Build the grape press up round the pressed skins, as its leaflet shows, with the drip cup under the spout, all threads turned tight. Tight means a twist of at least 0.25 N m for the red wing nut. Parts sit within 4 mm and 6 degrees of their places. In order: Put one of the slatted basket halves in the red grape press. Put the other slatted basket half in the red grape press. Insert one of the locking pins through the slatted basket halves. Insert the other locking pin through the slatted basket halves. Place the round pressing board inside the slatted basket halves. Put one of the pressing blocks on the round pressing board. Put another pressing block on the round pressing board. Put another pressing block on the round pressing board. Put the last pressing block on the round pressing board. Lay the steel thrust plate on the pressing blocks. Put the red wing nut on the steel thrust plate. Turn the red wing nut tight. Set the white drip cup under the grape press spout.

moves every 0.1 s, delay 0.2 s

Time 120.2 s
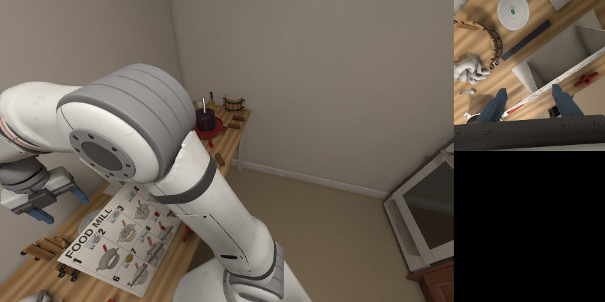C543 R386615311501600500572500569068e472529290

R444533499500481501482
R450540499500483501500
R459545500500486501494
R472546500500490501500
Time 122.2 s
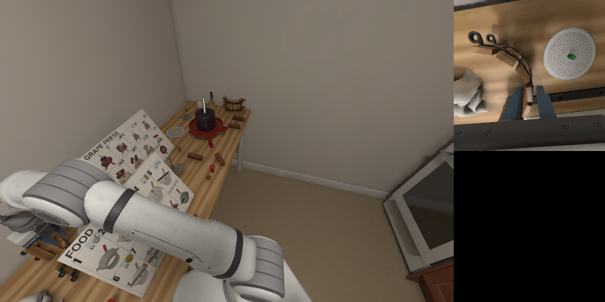C543 R348666311500600500534500594023e430568295

hold
hold
R500500499500500500477
hold
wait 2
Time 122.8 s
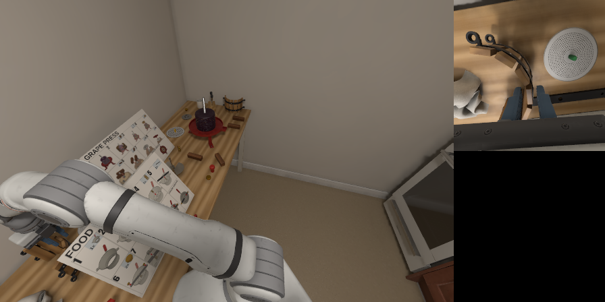C543 R348667311500600500534500594021e430568295

hold
hold
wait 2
R500490500
R500479501
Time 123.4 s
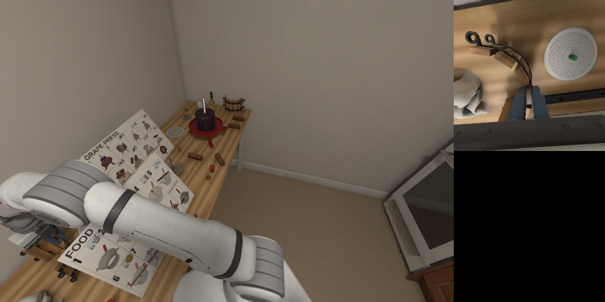C543 R348667311500600500534500594010e430568295

R501463500
R502450500
R503439499
R505435499
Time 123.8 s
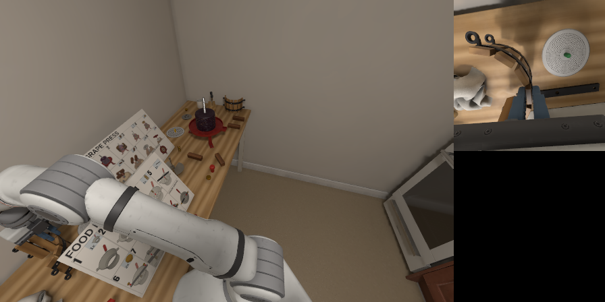C543 R348655311500600500534500594010e432565295

R509435498
R512435498
R515436497
R517436496
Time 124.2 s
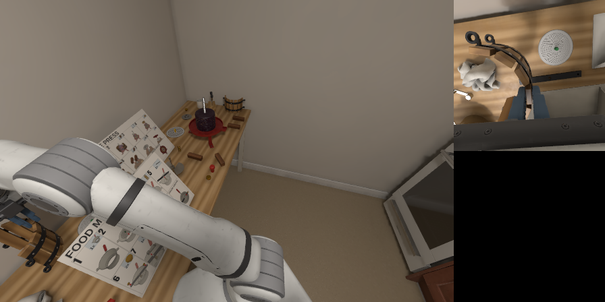C543 R352624310500600500534500594010e442552293

R520438496
R522439496
R523444496
R521450496
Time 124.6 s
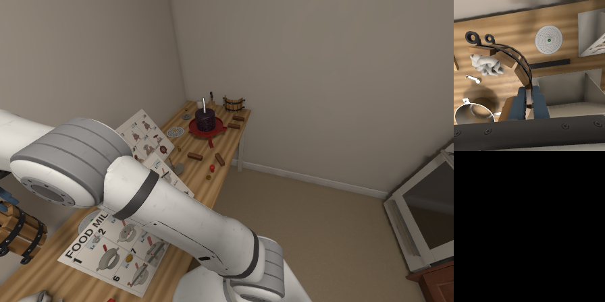C543 R359600309500600500534500594010e449545292

R516463497
R511476498
R505489499
hold
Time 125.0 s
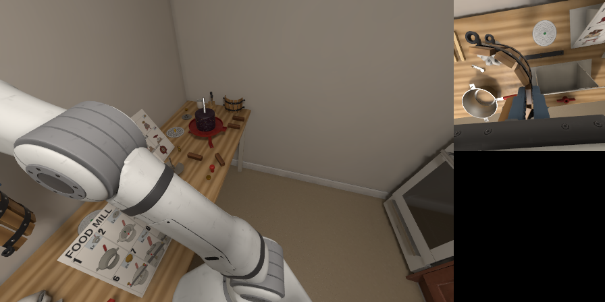C543 R368581307500600500534500594010e457538290

hold
hold
B499500499
B495500492
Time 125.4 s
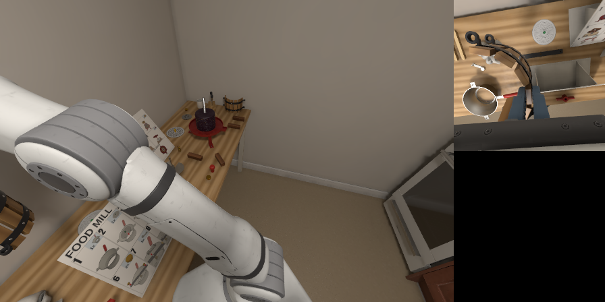C543 R368580307500600500534500594010e458538290

B487500479
R501498499 B477501461
R502498499 B468501442
B461502425
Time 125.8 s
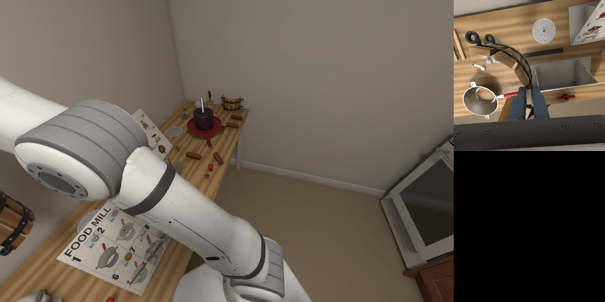C543 R368580307500600500534500594010e457538290

R501499501500501500500 B454503409
R501499502 B450503399
B450503394
B452503390
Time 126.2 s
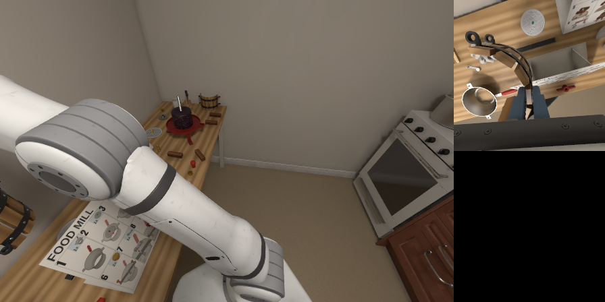C543 R368580308500600500535500594010e458537290

B455505390
B459506399
B467504413
B476504429
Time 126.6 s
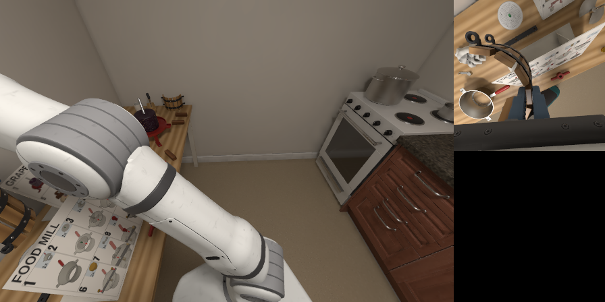C543 R368580308500600500535500594010e456537291

R500500502 B485505450
R498500496 B494506470
R498500498 B500505471
B501506459
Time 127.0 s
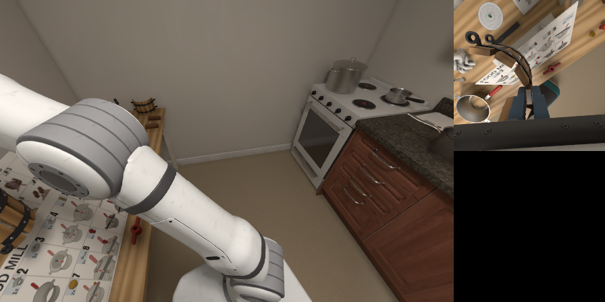C542 R368580308500600500535500594010e458537291

B500506444
B500505436
R501499501 B499504438
B499504449
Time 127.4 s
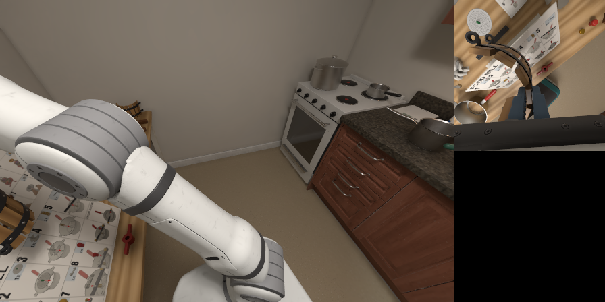C543 R368580308500600500535500594010e458538290

hold
R500499498 B504502485
R500499499500499500500 B508502490
R499500499 B512502490
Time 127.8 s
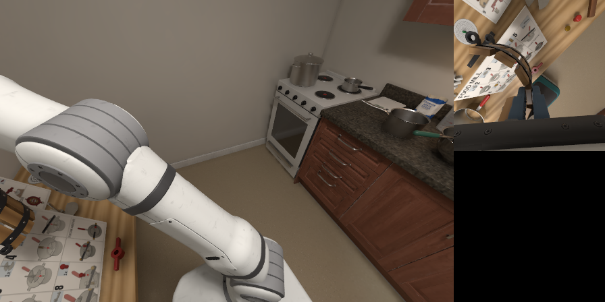C542 R368580308500600500535500594010e458538291

B515501489
R500499500 B519501487
B523501485
B526501482
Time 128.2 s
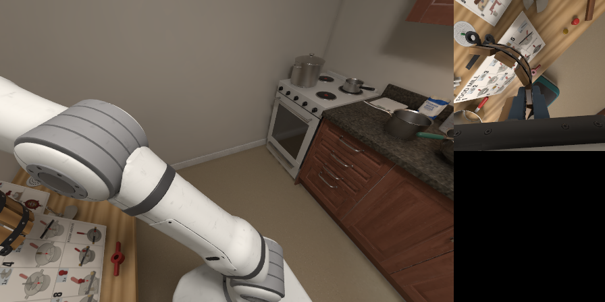C542 R368580307500600500534500594010e458538290

B529500479
B533500476
B536499475
R500500502 B538498473
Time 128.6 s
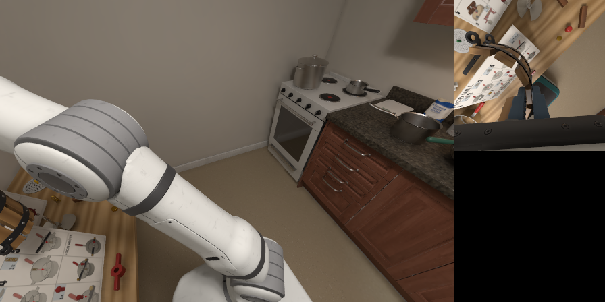C542 R368580307500600500534500594010e458538289

B540498473
B543497474
B546496475
B548496476
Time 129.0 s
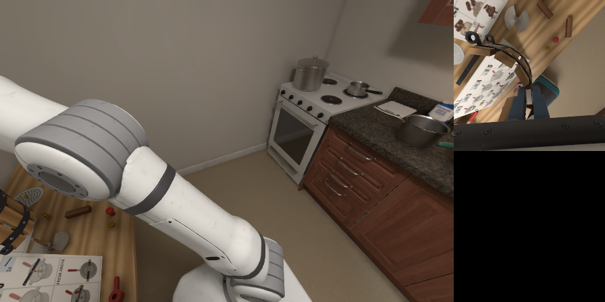C543 R368580308500600500534500594010e459538288

B549496478
R500499499 B551495481
B552495484
R500499500 B553495486
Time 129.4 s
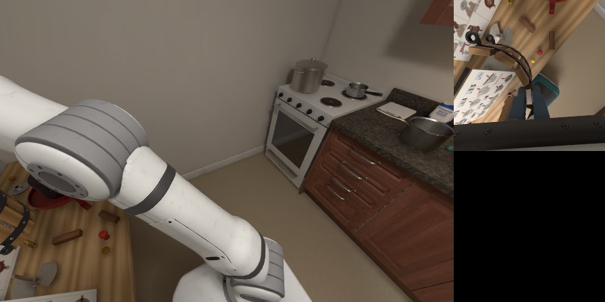C543 R368580308500600500534500594010e458538290

B554495489
B554495492
B554495494
B554495497
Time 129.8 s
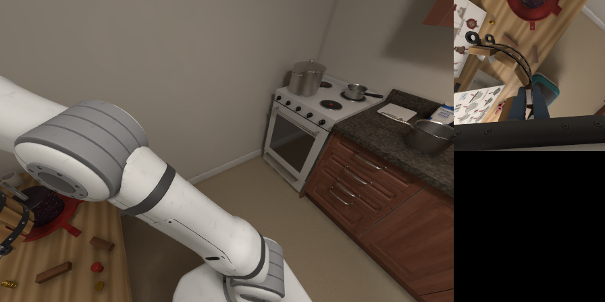C543 R368580307500600500534500594010e458538290

B553495499
B552495498
B551495499
B549495499
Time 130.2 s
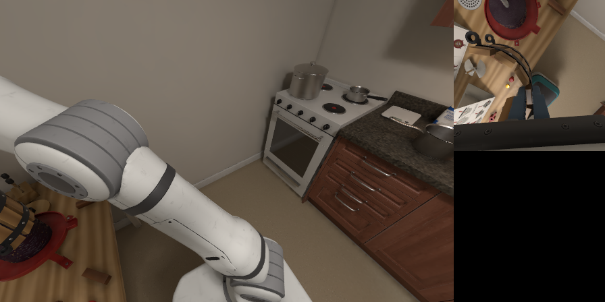C543 R368580307500600500534500594010e459538287

B548496500
B546496501
B544496500
B541495500
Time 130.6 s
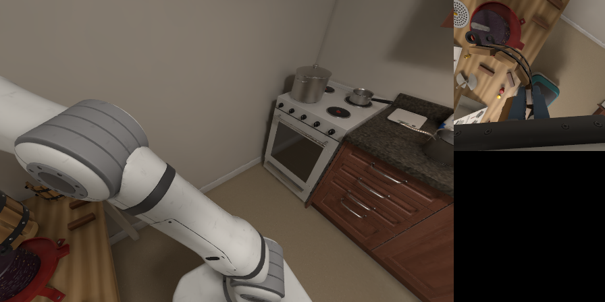C543 R368580307500600500534500594010e459538288

B538495501
B535495503
B533495504
B530495506
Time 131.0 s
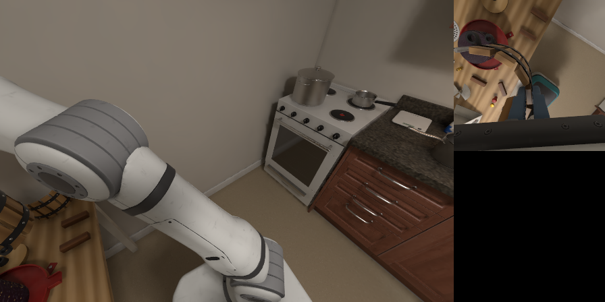C543 R368580307500600500534500594010e458538290

B526495507
B522495508
B518495507
B515495506
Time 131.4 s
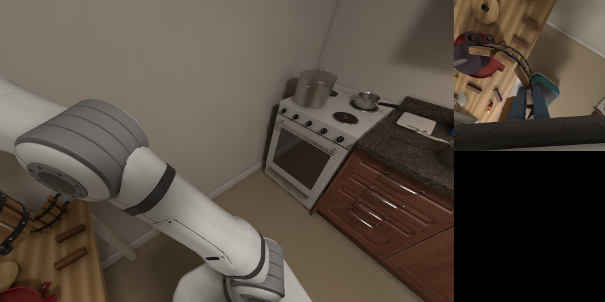C543 R368580307500600500534500594010e458538289

B512495506
B508495505
B504495506
B504495511
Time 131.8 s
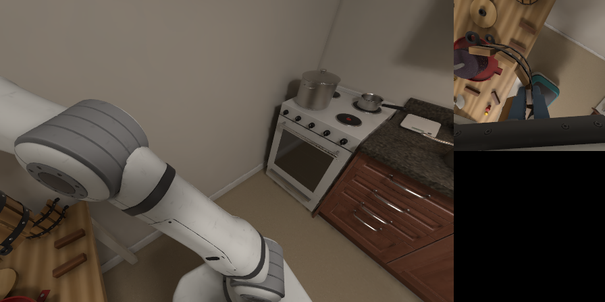C543 R368580307500600500534500594010e458538290

B508496519
R500500500 B513496531
R499500500 B519496544
B524497560
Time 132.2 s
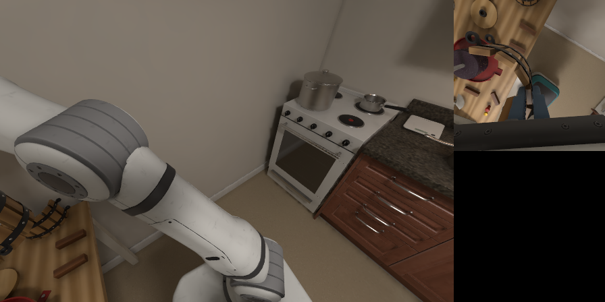C543 R368580307500600500534500594010e458538290

R500500499 B529498577
R500500498 B533500592
B538503603
R499500499 B542504610
